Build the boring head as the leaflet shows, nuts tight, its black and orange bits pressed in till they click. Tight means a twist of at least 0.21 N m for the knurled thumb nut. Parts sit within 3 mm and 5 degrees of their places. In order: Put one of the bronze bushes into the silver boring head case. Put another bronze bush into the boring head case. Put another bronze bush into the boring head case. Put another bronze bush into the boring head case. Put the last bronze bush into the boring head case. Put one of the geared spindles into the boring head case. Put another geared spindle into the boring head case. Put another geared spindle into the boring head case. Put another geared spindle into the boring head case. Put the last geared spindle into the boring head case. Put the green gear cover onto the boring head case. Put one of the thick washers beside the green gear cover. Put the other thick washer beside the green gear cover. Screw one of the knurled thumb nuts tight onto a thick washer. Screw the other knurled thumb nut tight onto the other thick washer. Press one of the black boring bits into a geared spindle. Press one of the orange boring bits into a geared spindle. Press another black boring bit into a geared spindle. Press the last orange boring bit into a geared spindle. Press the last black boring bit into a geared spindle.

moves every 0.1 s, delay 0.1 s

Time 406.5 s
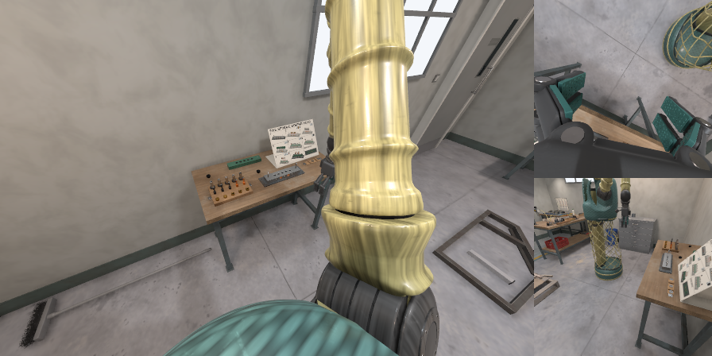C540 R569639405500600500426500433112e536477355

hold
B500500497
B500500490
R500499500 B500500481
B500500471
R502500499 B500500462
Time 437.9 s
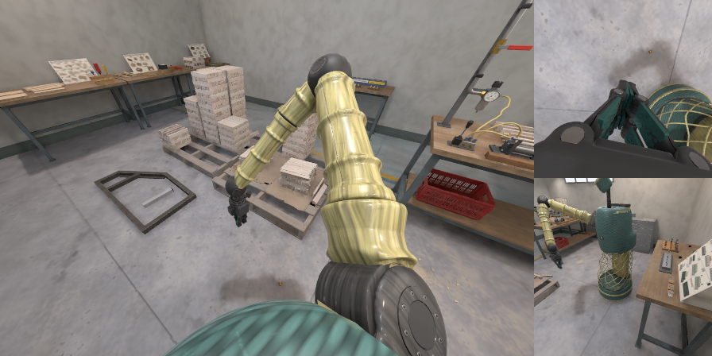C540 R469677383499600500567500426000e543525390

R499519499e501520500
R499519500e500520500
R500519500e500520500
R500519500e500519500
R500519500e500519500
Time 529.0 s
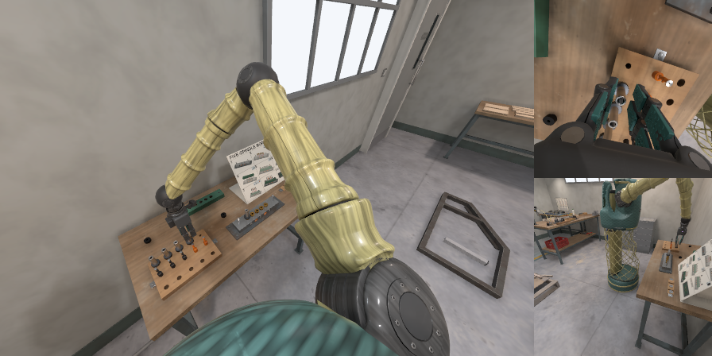C540 R412673363501600500569499428028e494529383

R501508500
hold
R500501500
R500500500
hold
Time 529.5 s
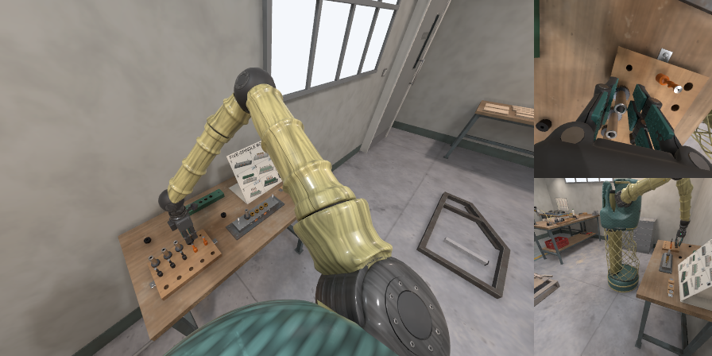C540 R412677363500600500569500428028e492532383

hold
R500500500500500500472
hold
hold
hold
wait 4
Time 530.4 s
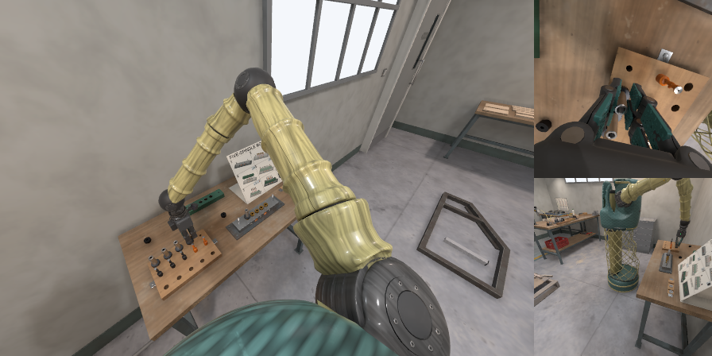C540 R412677363500600500569500428017e492532384

R500498499
R500490499
R500480500
R503467501e518481499
R509458504e527477500
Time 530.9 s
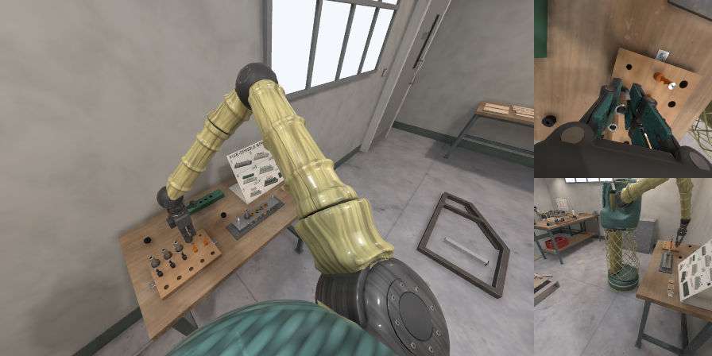C540 R413671363500600500569500428017e494529383

R519458510e537474501
R530464516e545479503
R538474520e550486505
R543481522e552490506
R545486524500501500500e553493505
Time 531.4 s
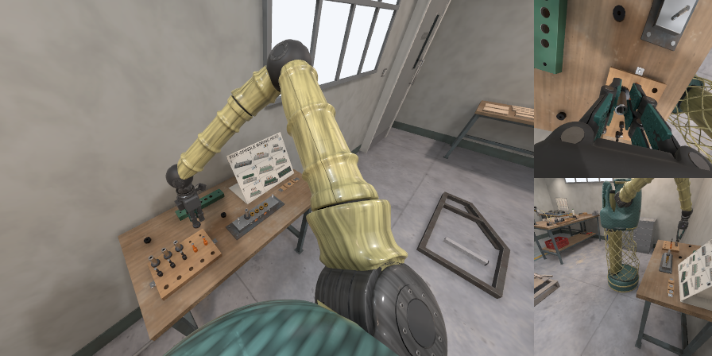C540 R427653371500600500569500428017e515518384

R545487524e553495503
R546487524e554498501
R546487524e554499499
R545487524e554501497
R545487524e554502495
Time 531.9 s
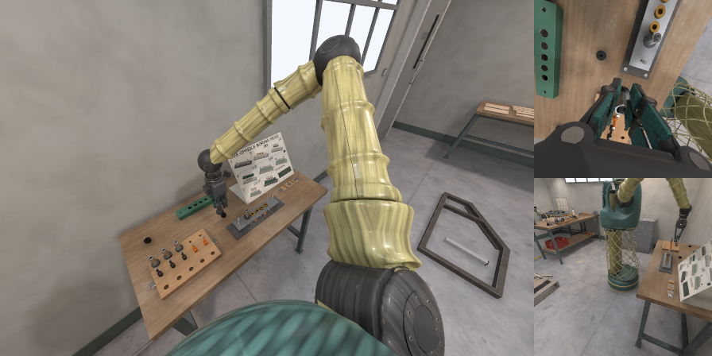C540 R451646384499600500569501427017e544516386

R545487524e554504494
R545488523e553506492
R543494522e548509492
R540503521e540513494
R531516517e524515499
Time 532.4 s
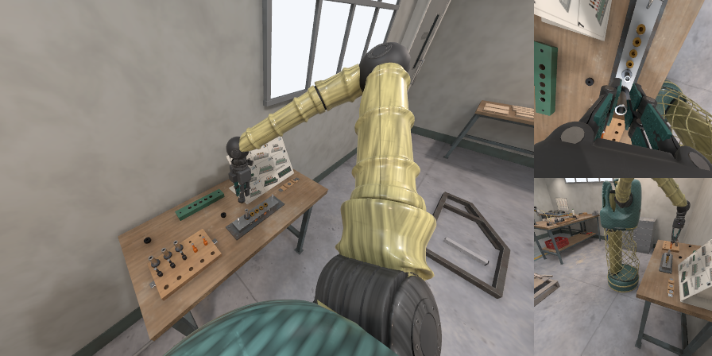C540 R474641397499600500568501427017e573519383

R520528511e509515504
R510539505e494516509
R504542502e486514511
R501536500e486513510
R500525499e490509507
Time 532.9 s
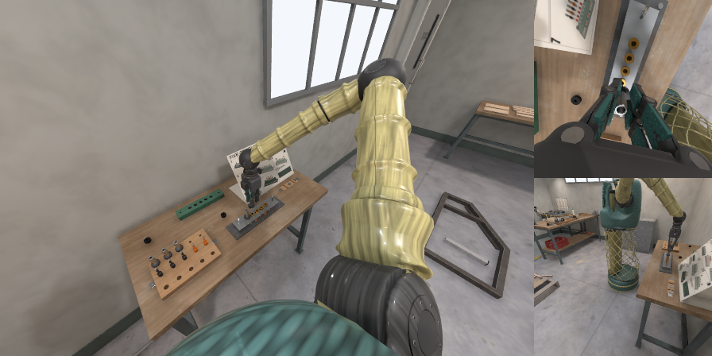C540 R483659402500600500569500427017e577527385

R500514499e494506504
R499506499e496504503
R498502499
hold
hold
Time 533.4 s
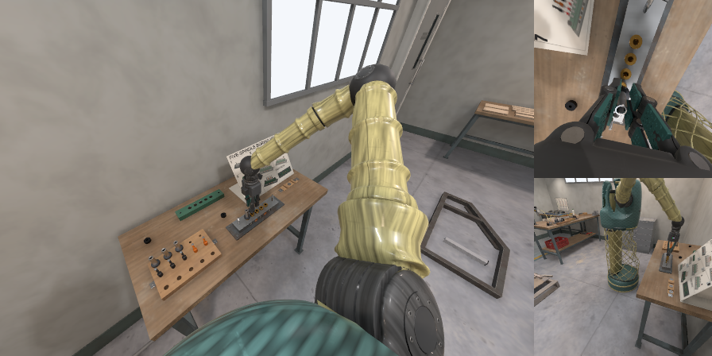C540 R482666402500600500568500427017e573530388

hold
R500501500
R500503500
R500506500
R500507500
R500508500
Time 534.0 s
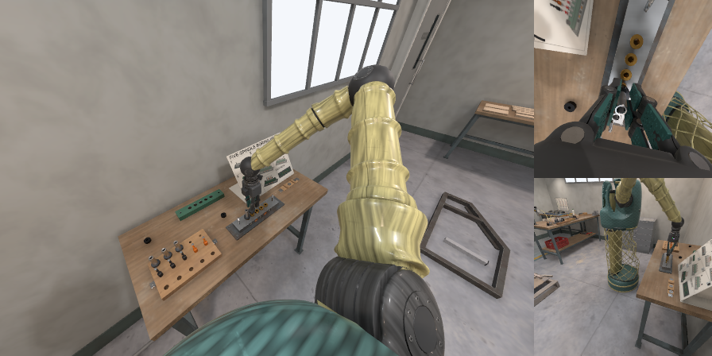C540 R482667402500600500569500427017e573531388

R500508499
R499509499
R499508499
R500504500
hold
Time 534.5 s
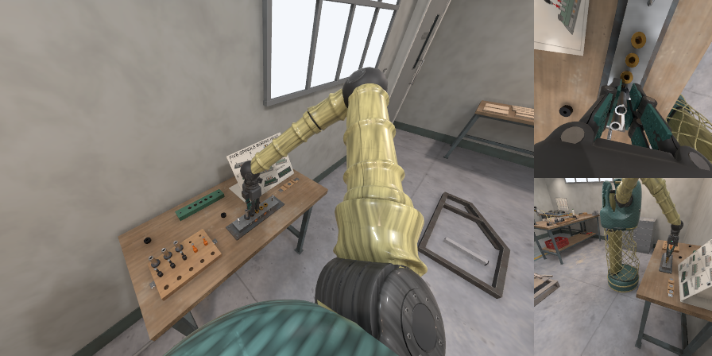C540 R482672402500600500569500427017e570533389

R500500499
hold
R500501499500500500511
hold
hold
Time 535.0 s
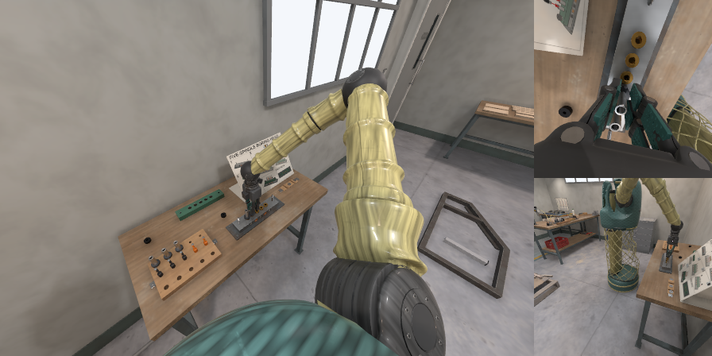C540 R482673402500600500568500427023e570533390

hold
R499498500
R499490500e506498497
R499480499e510495495
R499470498e513489492
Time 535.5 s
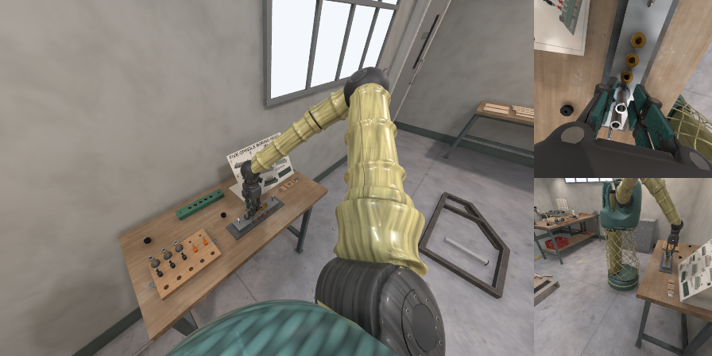C540 R482670402500600500569500427028e571532389

R495463497e511485491
R485462491e500482492
R474465484e486480495
R464478479e468481500
R458491476e456486504
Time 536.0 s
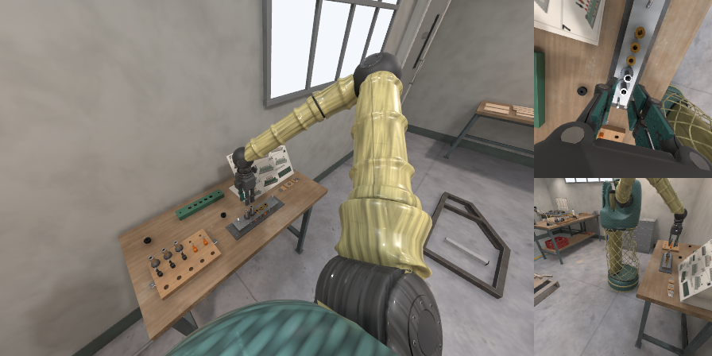C540 R474652397499600501568501427028e573524385

R455500474e450491506
R455502473e449494505
R455503473e449495503
R454502473e449496501
R453502473e449498499
